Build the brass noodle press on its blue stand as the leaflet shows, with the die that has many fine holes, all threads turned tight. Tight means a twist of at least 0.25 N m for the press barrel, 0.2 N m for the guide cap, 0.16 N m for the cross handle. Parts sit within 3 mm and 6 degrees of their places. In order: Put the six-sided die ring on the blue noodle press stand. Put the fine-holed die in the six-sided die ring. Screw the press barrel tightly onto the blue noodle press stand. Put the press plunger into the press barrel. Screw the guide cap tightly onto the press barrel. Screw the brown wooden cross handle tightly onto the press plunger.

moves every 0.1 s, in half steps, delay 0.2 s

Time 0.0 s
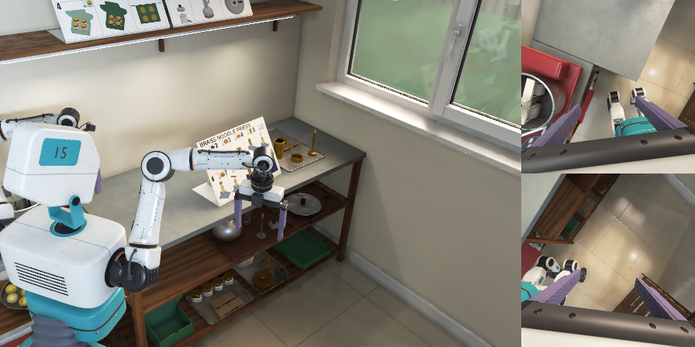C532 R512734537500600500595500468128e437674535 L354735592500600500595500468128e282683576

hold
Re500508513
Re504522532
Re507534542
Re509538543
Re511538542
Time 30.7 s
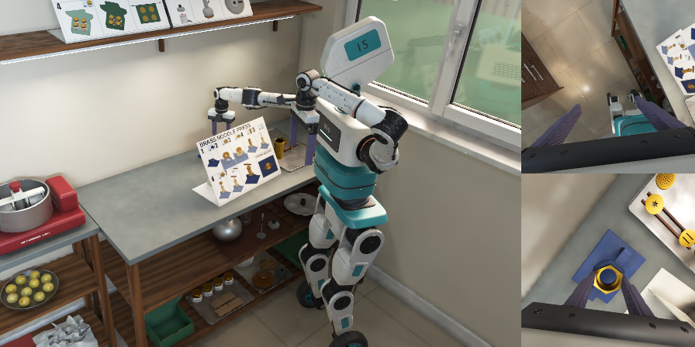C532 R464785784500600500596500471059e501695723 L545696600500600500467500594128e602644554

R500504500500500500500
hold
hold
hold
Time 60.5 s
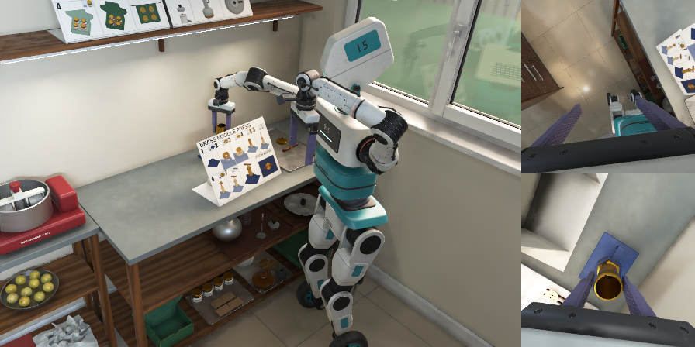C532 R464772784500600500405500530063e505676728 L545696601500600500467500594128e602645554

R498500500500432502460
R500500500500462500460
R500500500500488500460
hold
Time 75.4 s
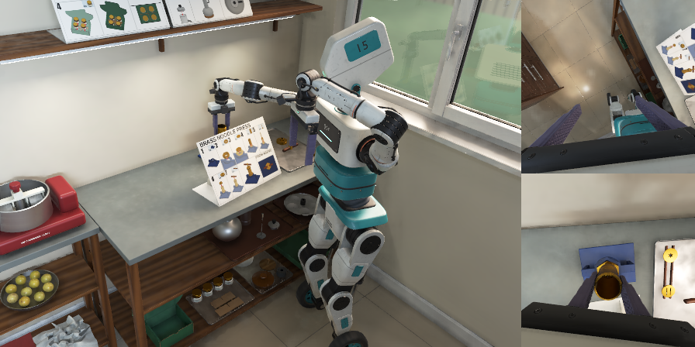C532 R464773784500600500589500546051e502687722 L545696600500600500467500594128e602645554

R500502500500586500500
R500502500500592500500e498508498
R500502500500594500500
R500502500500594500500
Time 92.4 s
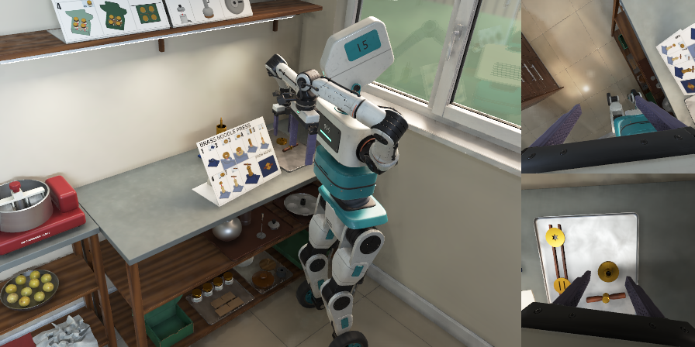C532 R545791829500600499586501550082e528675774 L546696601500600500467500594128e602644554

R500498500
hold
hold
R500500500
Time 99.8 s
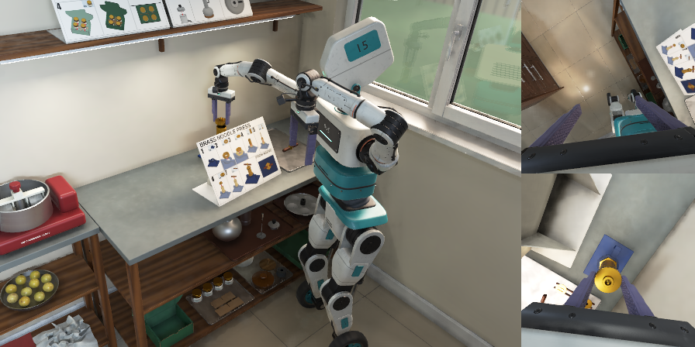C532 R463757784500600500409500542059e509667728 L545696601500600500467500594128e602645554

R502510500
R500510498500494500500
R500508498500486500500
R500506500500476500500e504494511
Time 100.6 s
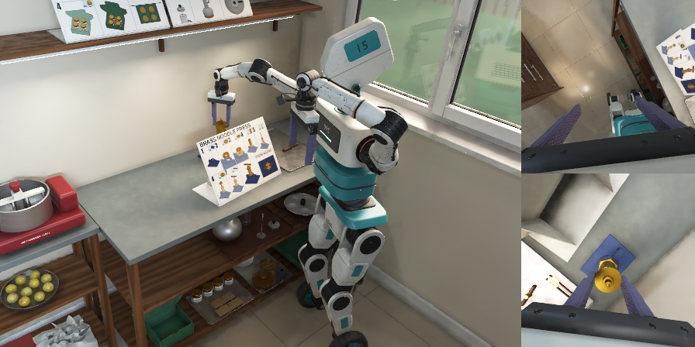C532 R464761784500600500402500520059e509667729 L545696601500600500467500594128e602645554

R500502500500456500500
R500502500500456500500
R500502500500458500500e506490513
R500502500500462500500
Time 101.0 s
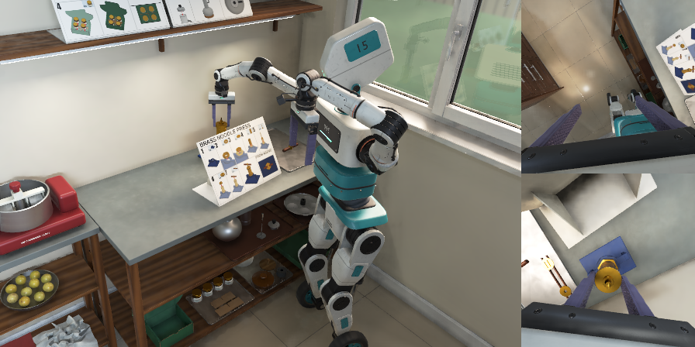C532 R464761784500600500401500487059e509666731 L545696601500600500467500594128e602645554

R500504500500470500500
R500504500500482500500
R500504500
R500498500
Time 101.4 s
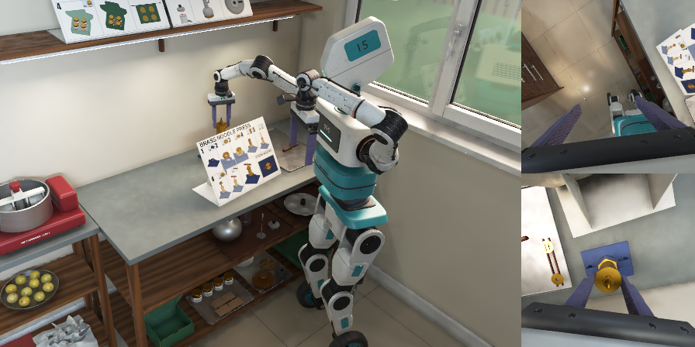C532 R464762784500600500408500462059e510665733 L545696601500600500467500594128e602644554

hold
hold
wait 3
R500500500500526500500
R500502500500556500500
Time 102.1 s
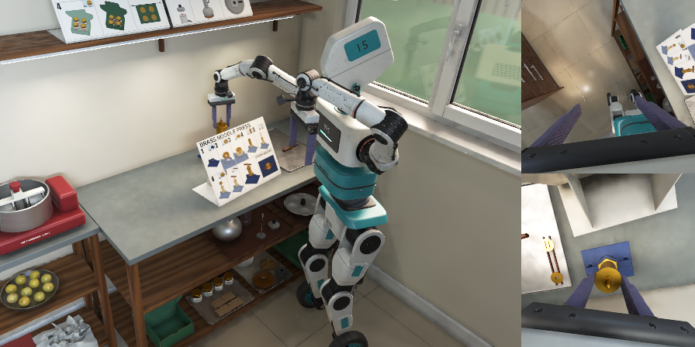C532 R464763784500600500408500461059e510665733 L545696601500600500467500594128e602644554

R500502500500584500500
R500502500500604500500e489518482
R500502500500612500500
R500502500500614500500e489520482
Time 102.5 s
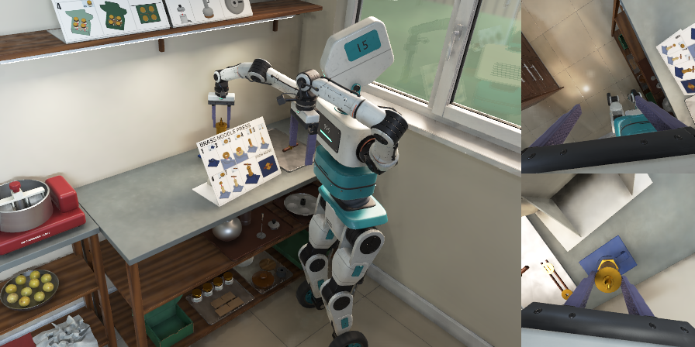C532 R464763784500600500400500509059e509668730 L545696600500600500467500594128e602644554

R500502500500616500500
R500502500500616500500e491520484
R500502500500614500500
R500502500500614500500e492520486
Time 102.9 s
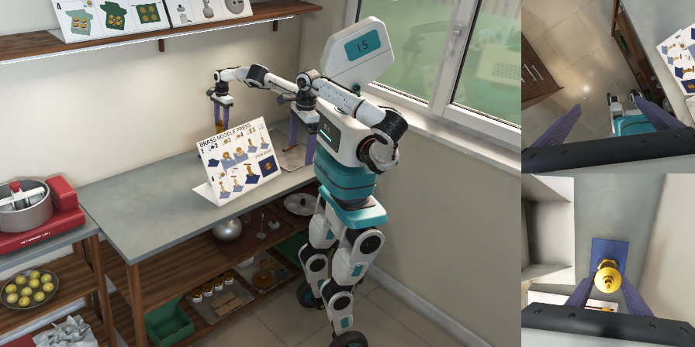C532 R464763784500600500443500582059e506672727 L545696600500600500467500594128e602644554

R500502500500614500500
R500502500498614500500e493522491
R500502500498614500500e492520497
R500502500498614500500
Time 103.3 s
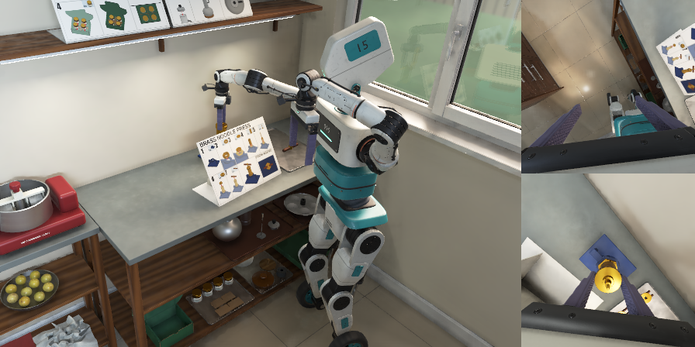C532 R464763784499600500526500597059e505676723 L545696600500600500467500594128e602644554

R500502500498616500500e495518495
R500502500498616500500
R500502500498614500500e496516499
R500502500500614500500
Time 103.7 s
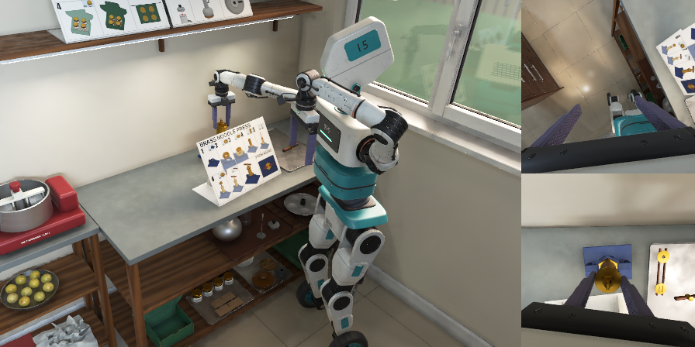C532 R464763784500600500591500542059e503681721 L545696600500600500467500594128e602644554

R500502500500614500500e496514497
R500502500500614500500
R500502500500616500500e498508498
R500502500500616500500
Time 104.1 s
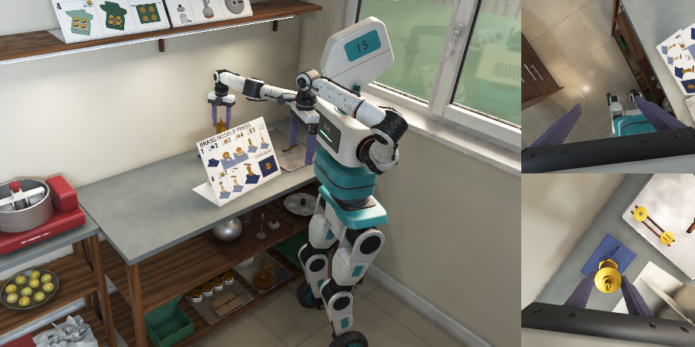C532 R464763784500600500591500458059e502684720 L545696600500600500467500594128e602644554

R500502500500614500500
R500502500500614500500e498510498
R500502500500616500500
R500502500500612500500
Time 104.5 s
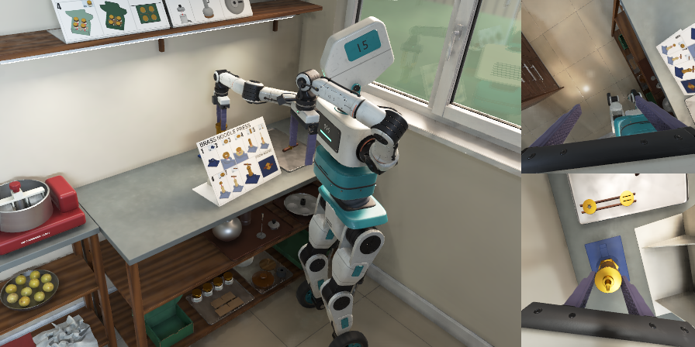C532 R464763784500600500526500403059e502687720 L545696600500600500467500594128e602644554

R500502500500592500500
R500502500500568500511e500502498
R500502500500538500500
hold
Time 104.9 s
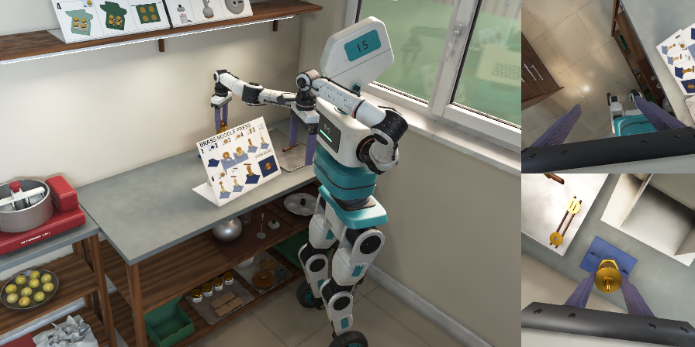C532 R464763784500600500452500412059e502690719 L545696600500600500467500594128e602644554

hold
hold
hold
R500500500500496500500
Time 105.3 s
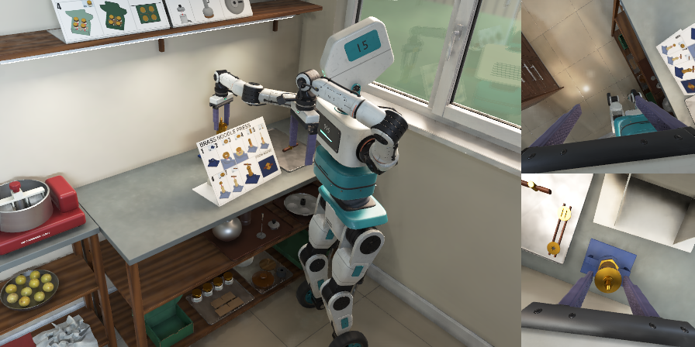C532 R464763784500600500443500418070e502689719 L545696600500600500467500594128e602644554

R500500500500474500500
R500500500500446500500
R500500500500416500500e502488502
R500500500500396500500
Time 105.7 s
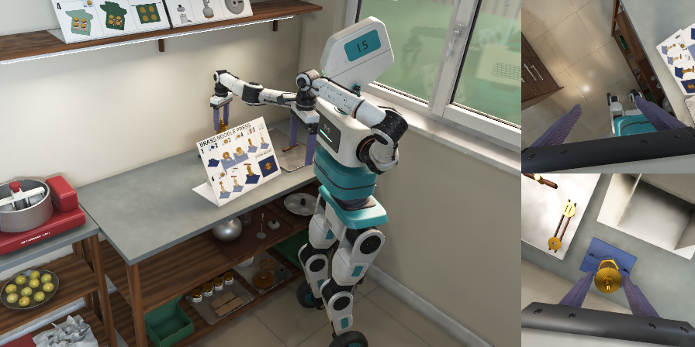C532 R464763784500600500455500411070e502689719 L545696600500600500467500594128e602644554

R500500500500388500500
R500500500500386500500e501490504
R500500500500386500500
R500498500500386500500e501488504
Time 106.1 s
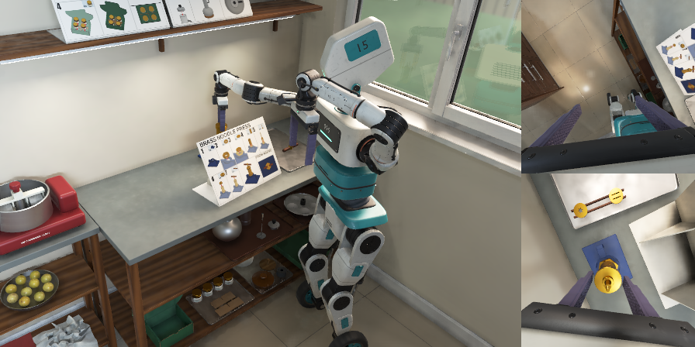C532 R464763784500600500531500405070e502688719 L545696600500600500467500594128e602644554

R500500500500384500500
R500500500500384500500e503484505
R500500500500386500500
R502500500500386500500e505480507
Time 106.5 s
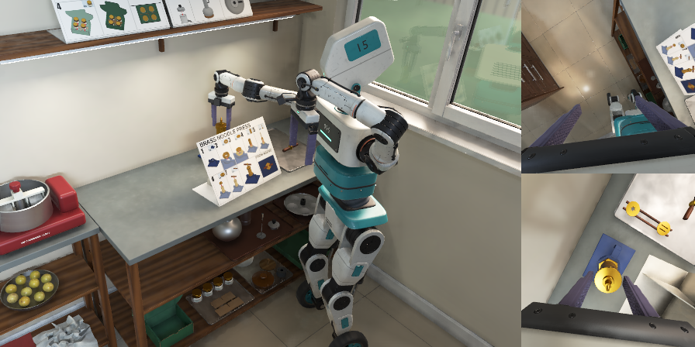C532 R464763784500600500593500464070e502685720 L545696601500600500467500594128e602644554

R500500500500386500500
R500500500500386500500
R500500500502386500500e503484505
R500500500502386500500
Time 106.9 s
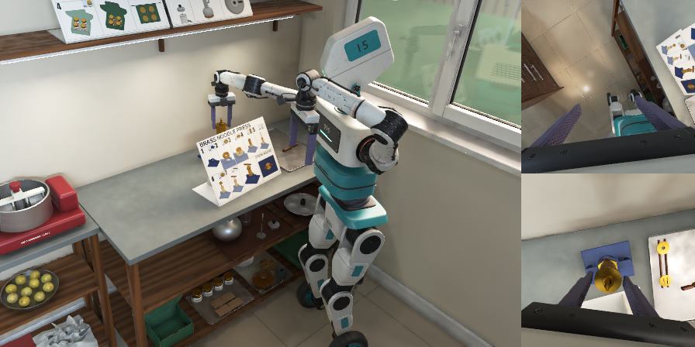C532 R464763784500600500588500548070e503681722 L545696600500600500467500594128e602644554

R500500500500386500500e506480511
R500500500500386500500
R500500500500384500500e506482513
R500500500500384500500
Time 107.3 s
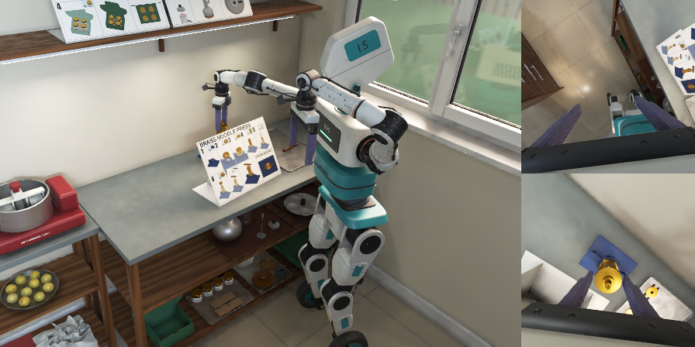C532 R464763784500600500520500598070e504678723 L545696600500600500467500594128e602644554

R500498500502386500500e508478512
R500500500502386500500
R500500500500386500500e509480516
R500500500500386500500
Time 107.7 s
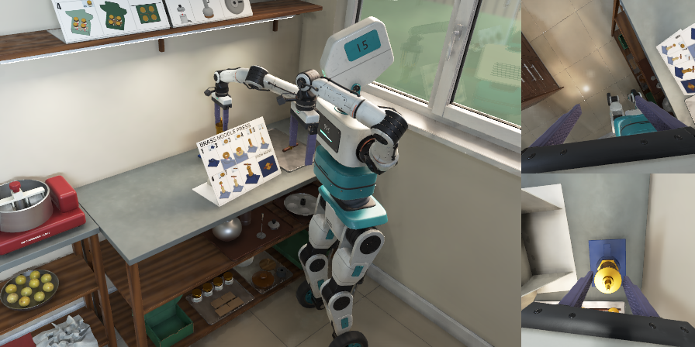C532 R464763784500600500437500578070e506673726 L545696601500600500467500594128e602644554

R500500500500386500500e513476518
R502500500500390500500
R500498500500408502500
R500500500500432500460
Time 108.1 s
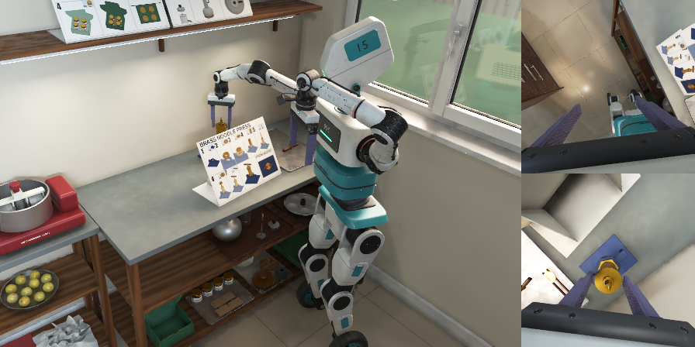C532 R464763784500600500400500502070e508669730 L545696600500600500467500594128e602644554

R500500500502462500460
R500500500500488500460
R500500500500500500460e503496507
R500500500500502500490
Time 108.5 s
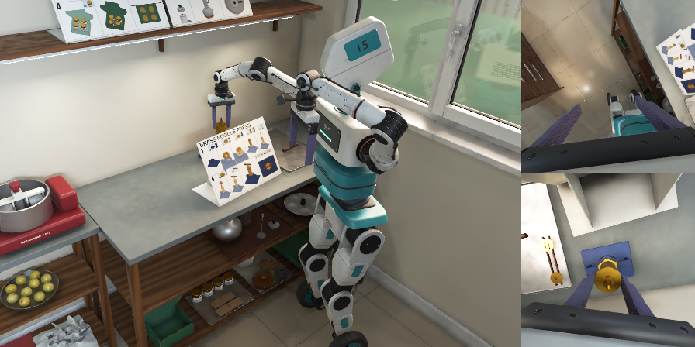C532 R464763784500600500408500460059e509666732 L545696601500600500467500594128e602644554

R500500500500500500490
R500500500500500500490
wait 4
R500500500500528500500
R500500500500558500500
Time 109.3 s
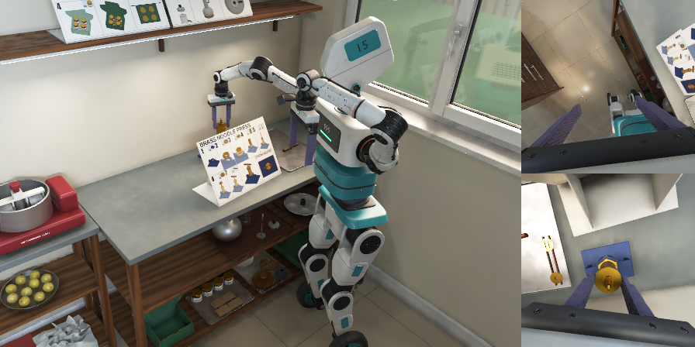C532 R464763784500600500408500460059e510666733 L545696600500600500467500594128e602644554

R500500500500584500500
R500500500500604500500e491516482
R500500500500612500500
R500500500500614500500
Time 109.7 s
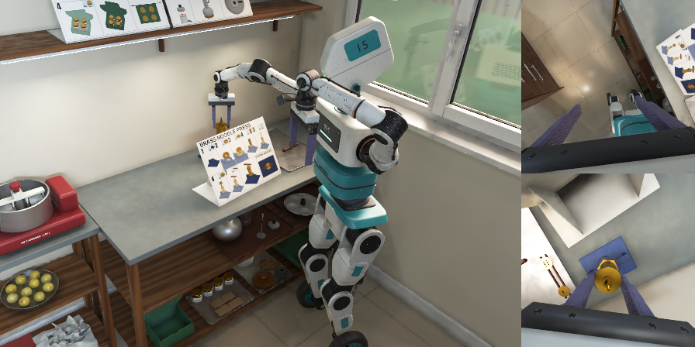C532 R464763784500600500400500499059e508668730 L545696601500600500467500594128e602644554

R500500500500614500500e491520484
R500500500500614500500
R500500500500614500500e492520486
R500500500500614498500
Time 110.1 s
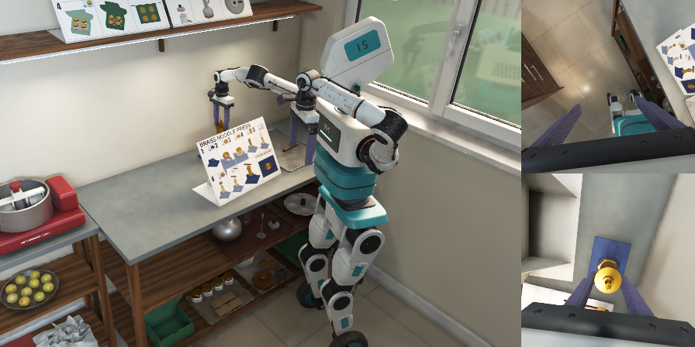C532 R464763784500600500434500575059e506673726 L545696600500600500467500594128e602644554

R500500500500614498500e493518491
R500500500500614500500
R500500500500614500500
R500500500500616500500e495518493
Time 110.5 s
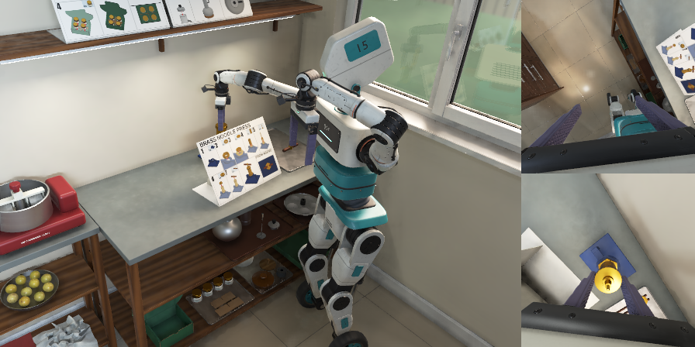C532 R464763784500600500515500599059e504677723 L545696601500600500467500594128e602644554

R500500500500616500500
R500500500500614500500e497512495
R500500500500614500500
R500500500500614500500
